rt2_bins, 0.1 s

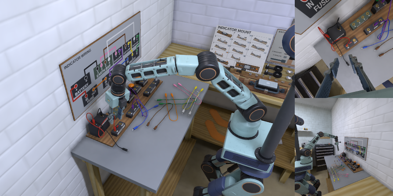R 628 245 186, 18 -4 -98, -42 -91 -4, 40. Base. Camera 147 967 1009, 31 -71 -63, -92 -40 0

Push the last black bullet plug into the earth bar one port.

0 122 133 119 135 141 126 181 128 128 128
